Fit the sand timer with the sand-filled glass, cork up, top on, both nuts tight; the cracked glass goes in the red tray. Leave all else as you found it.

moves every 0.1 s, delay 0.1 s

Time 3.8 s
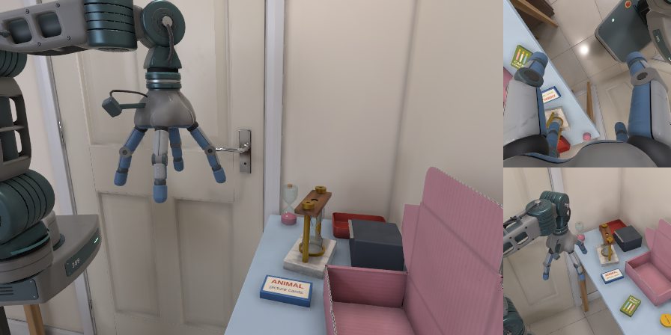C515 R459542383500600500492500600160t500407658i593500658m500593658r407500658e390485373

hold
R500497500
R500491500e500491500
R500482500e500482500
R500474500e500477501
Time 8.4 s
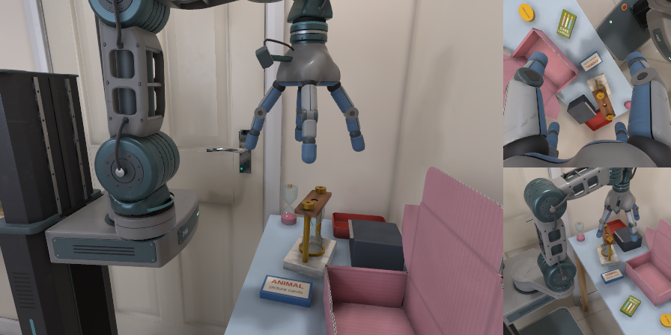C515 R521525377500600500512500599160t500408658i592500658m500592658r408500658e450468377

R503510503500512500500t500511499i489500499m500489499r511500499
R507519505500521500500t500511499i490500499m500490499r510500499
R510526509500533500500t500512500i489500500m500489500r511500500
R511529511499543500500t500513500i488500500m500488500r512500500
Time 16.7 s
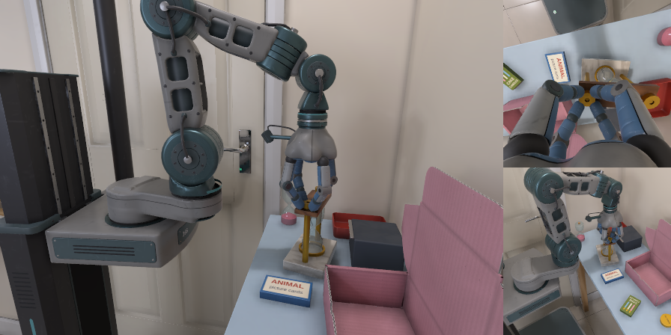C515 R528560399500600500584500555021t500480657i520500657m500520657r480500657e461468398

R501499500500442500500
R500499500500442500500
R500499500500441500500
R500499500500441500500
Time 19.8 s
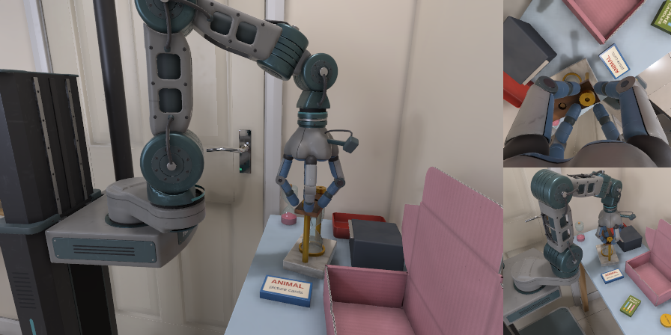C515 R528560398500600500404500528038t500471657i529500657m500529658r472500657e462468389

R500500500500556500500
R500500500500558500500
R500500500500558500500
R500500500500559500500
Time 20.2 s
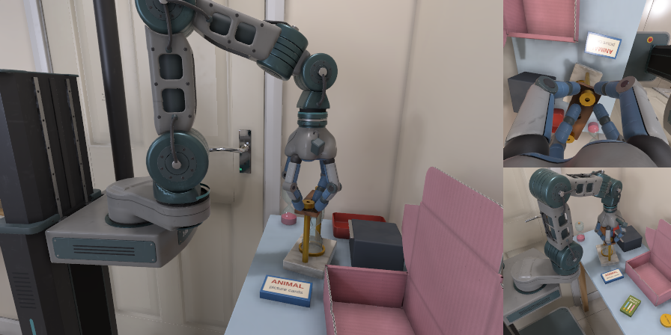C515 R528560398500600500444500583038t500471657i529500657m500529658r471500657e462468391

R500500500500559500500
R500500500500558500500
R500500500501558500500
R500500500501558500500
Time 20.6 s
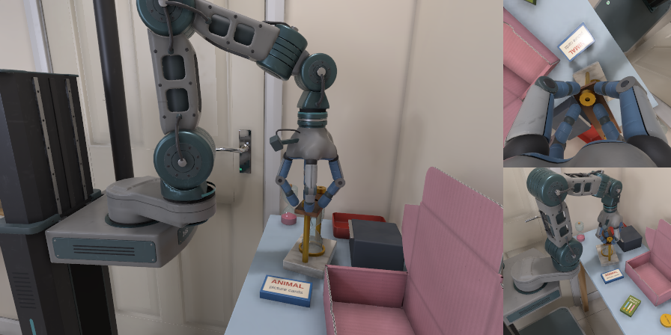C515 R528560398500600500526500597038t500471657i529500657m500529658r471500657e461468394

R500500500500559500500
R500500500500559501500
R500500500500558500500
R500500500500558500500
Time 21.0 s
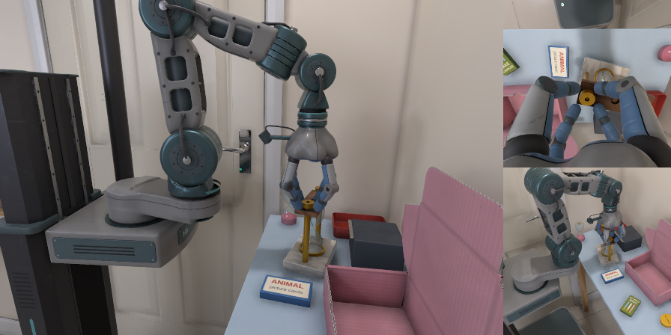C515 R528560398500600500594500534038t500471657i529500657m500529658r471500657e461468401

R500500500500558500500
R500500500500558500500
R500500500500559500500
R500499500500559500500
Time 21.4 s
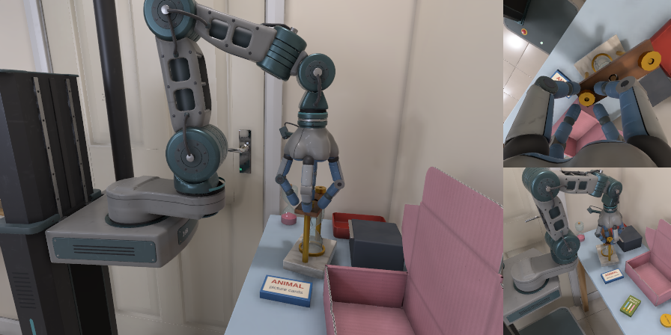C515 R528560398500600500588500452038t500471657i529500657m500529658r471500657e462468407

R500500500500558500500
R500500500500558500500e502500511
R500500500500558500500
R500500500500558500500
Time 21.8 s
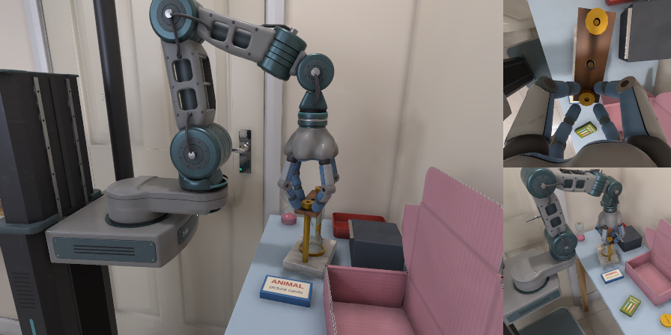C515 R528560399500600500531500405038t500471657i529500657m500529658r471500657e462468411

R500500500500558500500
R500500500500559500500
R500499500500559500500
R500499500500558500500
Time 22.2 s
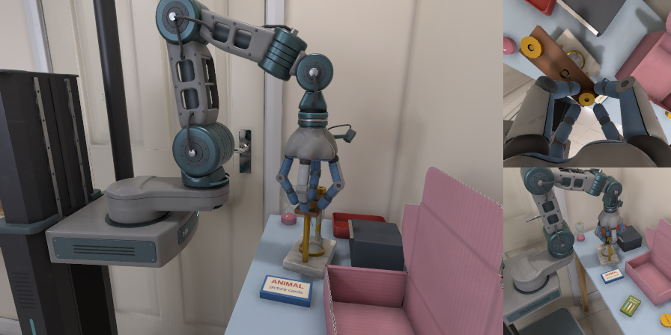C515 R528560398500600501440500420038t500471657i529500657m500529658r471500657e465468419

R500500500499558500500
R500501500499558500500
R500500500500553500500
R500499500500542500500
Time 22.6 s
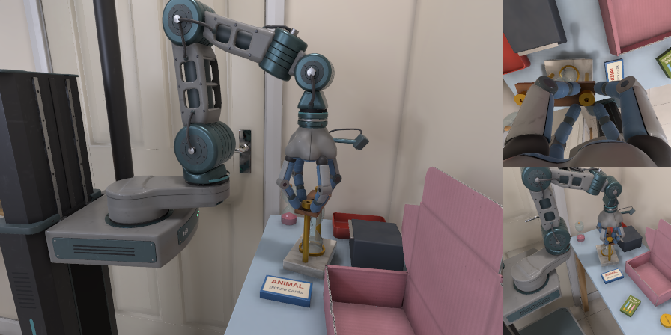C515 R528560398500600500402500482038t500471657i529500657m500529658r471500657e466468423

R500500500500528500500
hold
R500500500500503500500
hold
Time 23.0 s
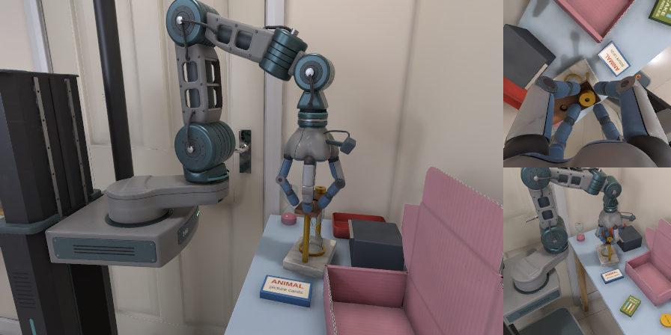C515 R528560399500600500403500525038t500471657i529500657m500529658r471500657e467468425

hold
hold
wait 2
R500501500
hold
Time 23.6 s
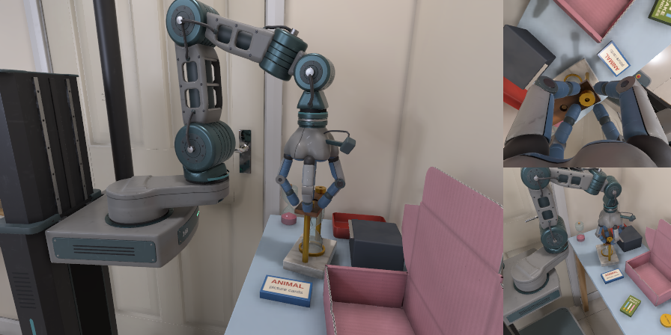C515 R528560398500600500403500525038t500471657i529500657m500529658r471500657e467468425

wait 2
Rt500504500i495500500m500495500r504500500
hold
Rt500504500i495500500m500495500r504500500
Rt500504500i495500500m500495500r504500500
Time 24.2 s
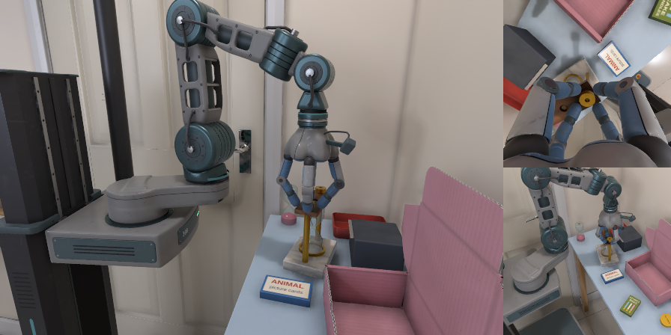C515 R528560398500600500403500525032t500474657i526500657m500526658r473500657e467468425

Rt500504500i495500500m500495500r504500500
Rt500504500i495500500m500498500r504500500
Rt500504500i499500500m500500499r504500500
Rt500501499i497500498m500495498r502500499
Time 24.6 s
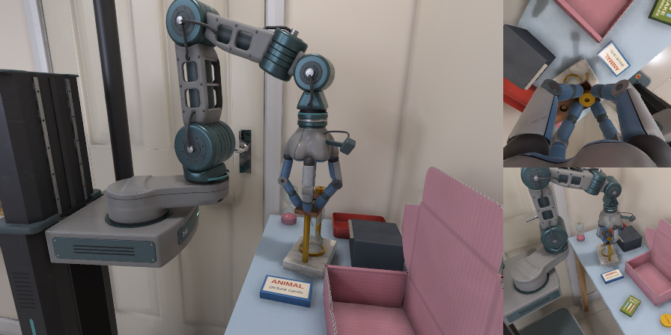C515 R528560398500600500403500525025t500479658i522500658m500523658r477500658e467468425

Rt500504497i491500495m500488495r508500496
Rt500506497i488500494m500486494r510500495
R500500500500493500500i489500495m500488495
R500499500500481500500
R500499500500466500500
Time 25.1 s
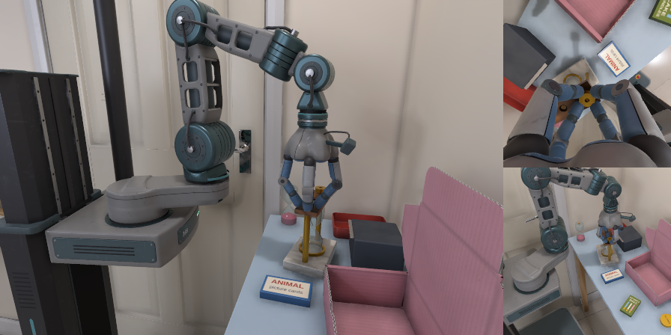C515 R528560399500600500402500518022t500479657i520500657m500521657r479500657e467468424

R500499500500452500500m500488495r510500496e495500489
R500499500500444500500t500507497i487500495m500487494r511500495
R500499500500442500500t500508496i486500493m500485493r513500494
R500499500500441499500i485500493m500484493
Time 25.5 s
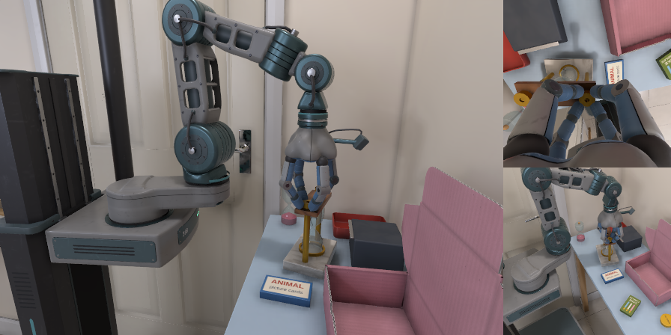C515 R528560399500600500413500450022t500479657i520500657m500521657r479500657e465468420

R500499500500441500500
R500499499500441500500
R500499500500442500500
R500499500501442500500
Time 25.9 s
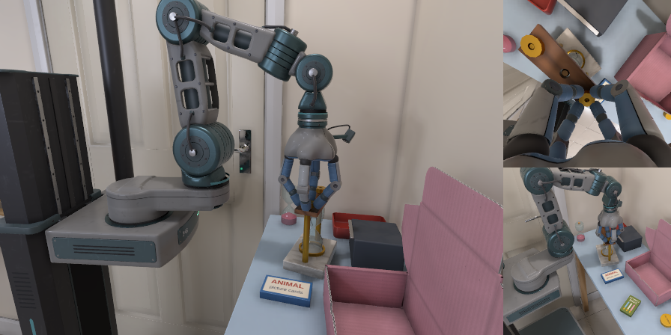C515 R528560399500600499481500402021t500479656i520500657m500520658r479500657e463468415

R500499500501442500500e497500482
R500499499500441500500
R500499499500441500500
R500499500500442500500
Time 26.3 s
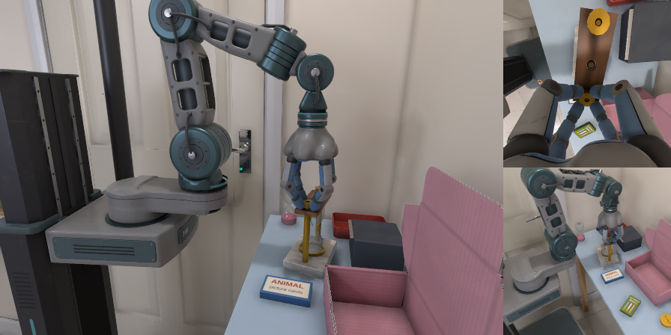C515 R528560399500600500562500421021t500479656i520500657m500520658r479500657e462468408

R500499499500442500500
R500499499500442500500
R500499499500442501500
R500499499500441500500
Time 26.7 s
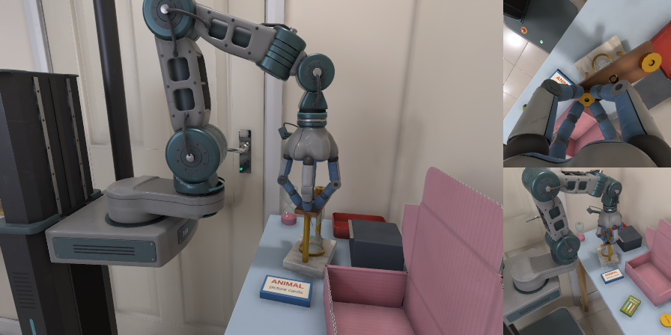C515 R528560399500600500599499484021t500479656i520500657m500520658r479500657e461468403

R500499499500441500500
R500499499500442500500
R500499499500442500500
R500499499500442500500
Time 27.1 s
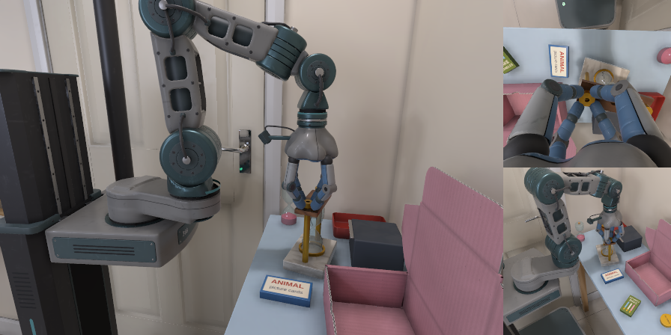C515 R528560399500600500577500564021t500479656i520500657m500520658r479500657e461468398

R500499499500442500500
R501499500499442500500
R501499500500441500500
R501499499500441500500
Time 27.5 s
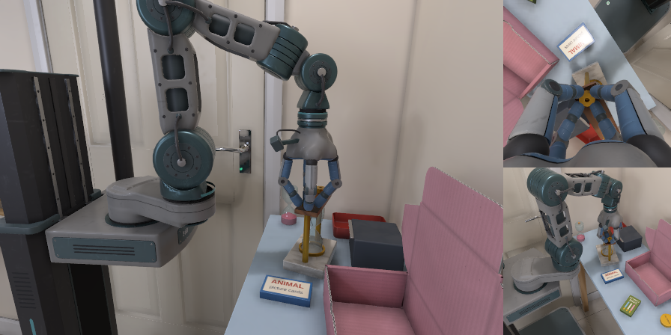C515 R528560399500600500492500600021t500479656i520500657m500520658r479500657e462468392

R501499499500441499500
R500499500500442499500
R500499500500442500500
R501499500500447500500
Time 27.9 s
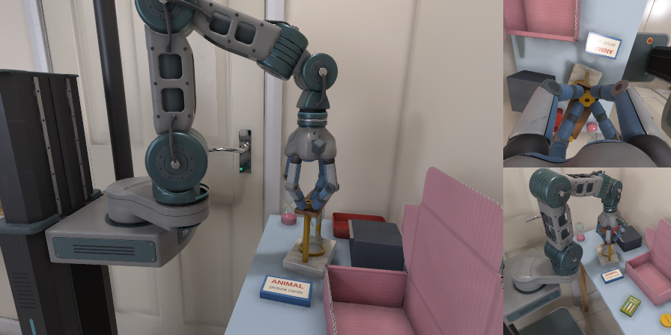C515 R528560398500600500420500560021t500479656i520500657m500520658r479500657e462467389

R500499500500457499500
R500499500500472499500
R500499500500487500500
hold
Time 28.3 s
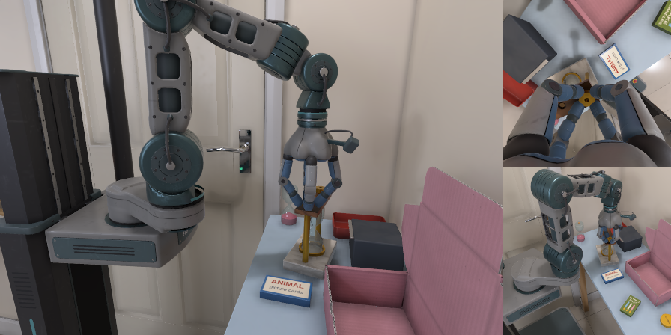C515 R528560398500600500401500512021t500479656i520500657m500520658r479500657e462468388

Rt500505498i490499496m501489495r508499496
Ri490499496m501489495
Rm501489495r509499496
Ri490499495m501489495r509499496
Rt500503499i495500498m500494498r505500498
Rt500501500i500500499m500499500r499500500
Rt500498500i502500500m500502500r498500500
R500500500t500496500i504500500m500504500r496500500
Rt500493500i507500500m500508499r494500500
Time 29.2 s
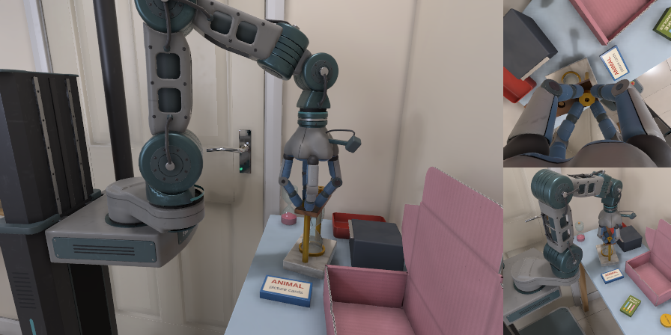C515 R528559398500600500400500509024t500478657i522500657m500522658r477500657e462468388

hold
hold
Rm500502500
R500500500500507500500
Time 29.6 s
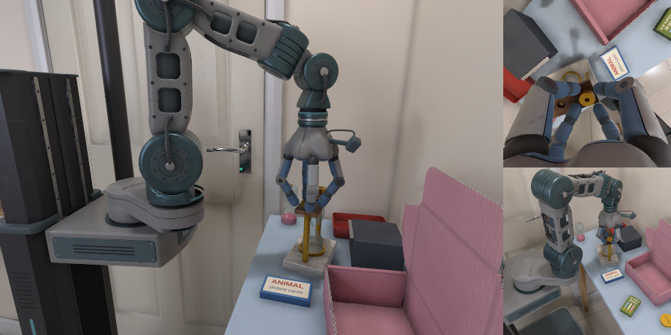C515 R528559399500600500400500509039t500471657i528500657m500529657r472500657e462468388

R500500500500520500500
R500500500500535500500
R500500500500548500500
R500500500500555500500
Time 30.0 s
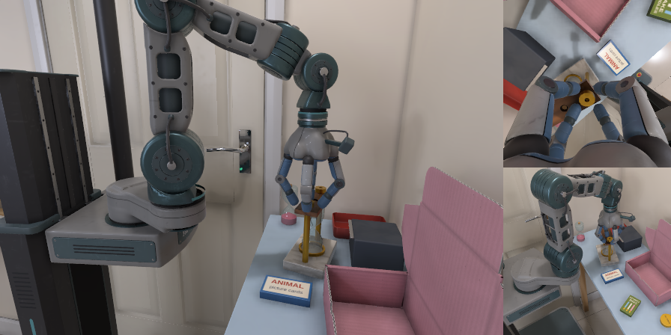C515 R528559398500600500410500544039t500471657i529500658m500529658r471500657e462467389

R500500500500558500500
R500500500500558500500
R500500500500558500500
R500500500500559501500
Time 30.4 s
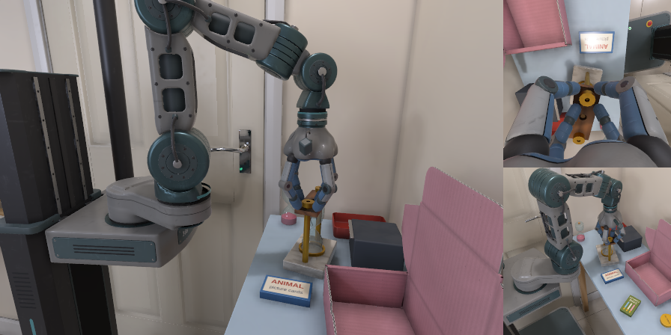C515 R528559398500600500463500593039t500471657i529500658m500529658r471500657e461468391

R500500500500559501500
R500500500500558500500
R500500500500558500500
R500500500500558500500
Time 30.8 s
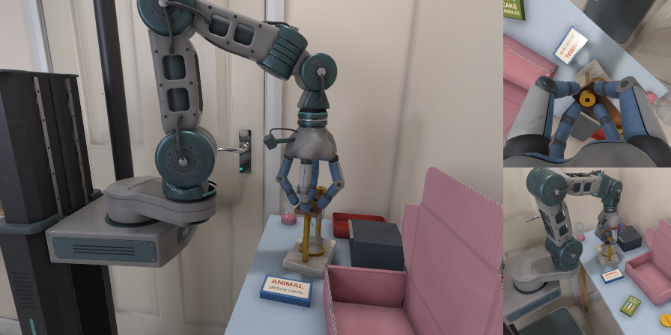C515 R528559398500600500555500584039t500471657i529500658m500529658r471500657e461468397

R500500500500559500500
R500499500500559500500
R500499500500558500500
R501500500500558500500
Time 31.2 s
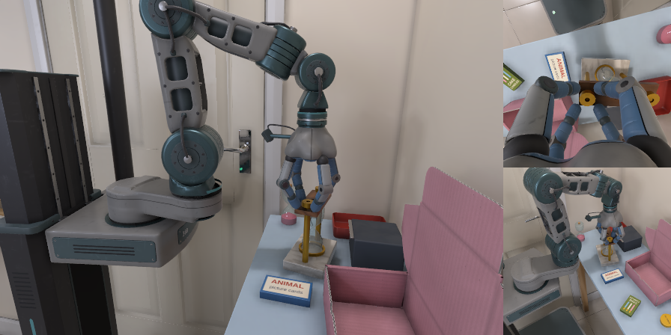C515 R528559398500600500599500513039t500471657i529500658m500529658r471500657e461468402

R500500500500558500500
R500500500500558500500
R500500500500559500500
R500500500500559500500e502501511
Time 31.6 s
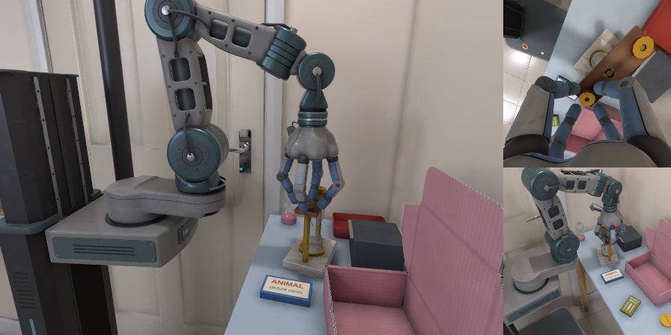C515 R528559398500600500576500434039t500471657i529500658m500529658r471500657e462468409

R500500500500558500500
R500500500500558500500
R500500500500558500500
R500500500500558499500
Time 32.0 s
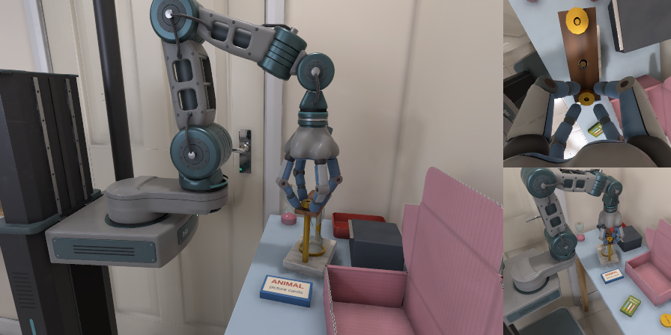C515 R528559398500600500511500401039t500471657i529500658m500529658r471500657e463468412

R500500500500558499500
R500500500500559500500
R500500500500559500500
R500500500500558500500
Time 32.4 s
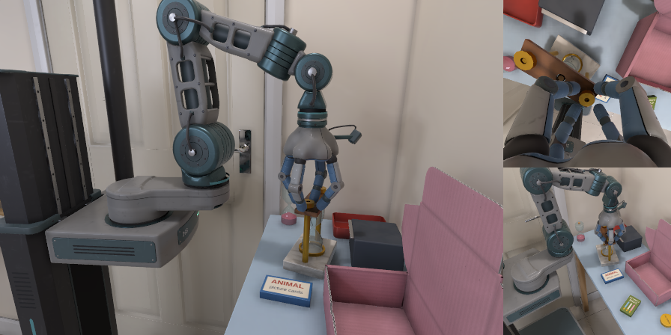C515 R528559398500600500424500435039t500471657i529500658m500529658r471500657e465468420

R500500500500558500500
R500500500500552500500
R500500500500542500500
R500499500500528500500
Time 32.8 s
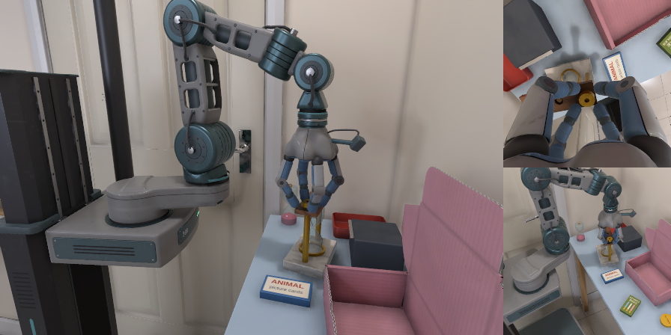C515 R528560398501600500400501507039t500471657i529500658m500529658r471500657e466468424

R500500500500513501500
R500500500
hold
hold
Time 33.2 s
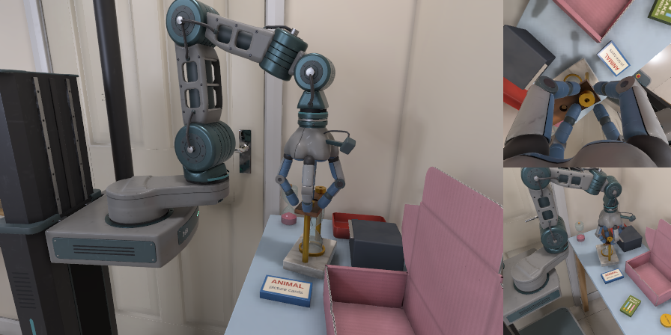C515 R528559398500600500403500525039t500471657i529500658m500529658r471500657e467468425

Rt500504500i495500500m500495500r504500500
hold
Rt500504500i495500500m500495500r504500500
Rt500504500i495500500m500495500r504500500
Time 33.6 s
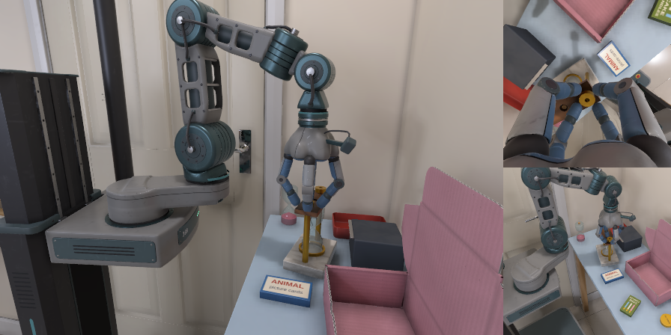C515 R528559398500600500403500525031t500475657i524500658m500525658r475500657e467468425

Rt500504500i495500500m500495500r504500500
Rt500504500i495500500m500495500r504500500
Rt500504500i500500499m500500499r499500500
Rt500502499i495500498m500495498r504500498
Rt500505497i489500495m500489495r510500496
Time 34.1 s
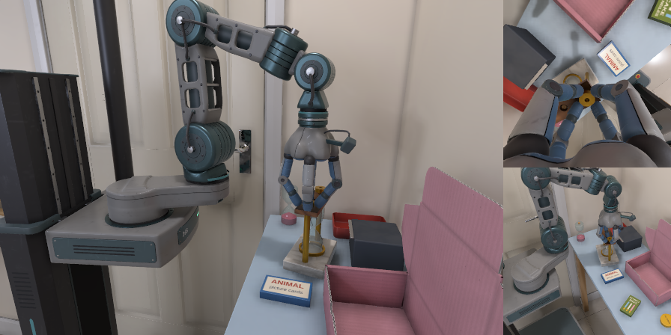C515 R528559398500600500403500525024t500479657i521500658m500522658r477500657e467468425

Rt500508495i484500492m500483492r516500493
R500500500500498500500t500509496m500483492
R500500500500488500500i485500493
R500499500500475499500
R500499500500460499500
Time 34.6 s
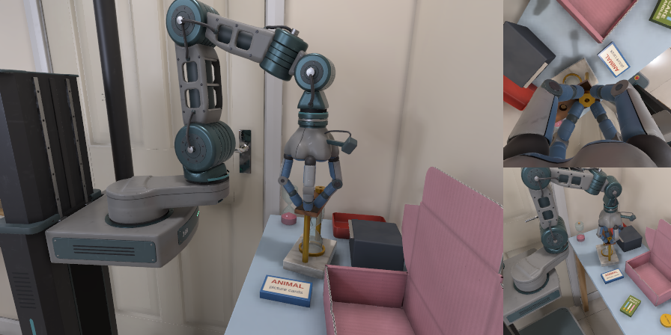C515 R528560398500600500401500513022t500480657i520500657m500521657r478500657e466468424

R500500500500449500500t500508496e495500488
R500500500500445500500
R500499500500444500500
R500499500500444500500
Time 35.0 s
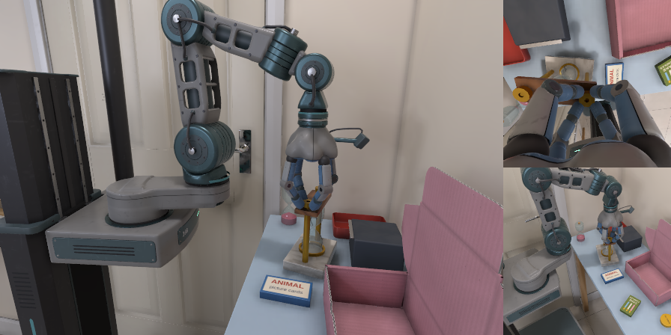C515 R528560398500600500412500453022t500479656i520500657m500521657r478500657e465468420

R500500500500444500500
R500499500500444500500
R499499499500444500500
R500499499500444500500
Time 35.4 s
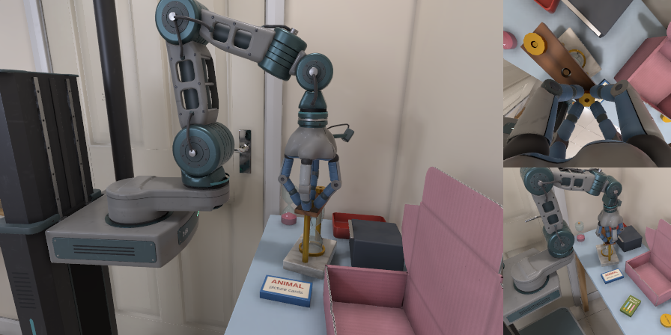C515 R528559399500600500484500401022t500479656i520500657m500521657r478500657e463468414

R500499499501444500500
R500500499501444500500e497500482
R500500499500444500500
R500499499500444500500
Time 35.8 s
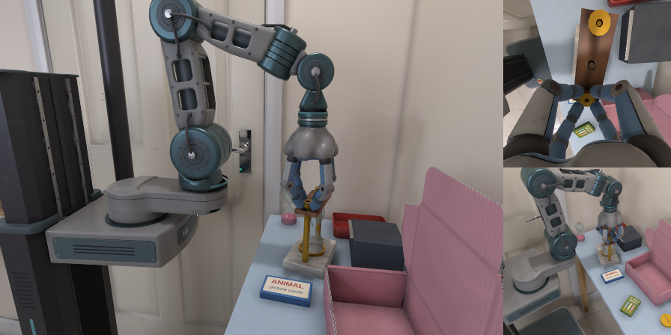C515 R528559399500600500561500421022t500479656i520500657m500521657r479500657e462468408

R500499499500444500500
R500499499500444500500
R500499499500445500500
R500500499500445500500
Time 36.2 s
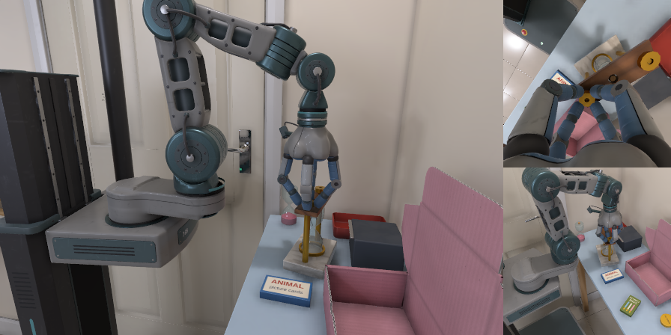C515 R528559399500600500598500481022t500479656i520500657m500521657r479500657e461468403

R501499499500444500500
R501499499500444500500
R501500499500444500500
R501499499500444500500
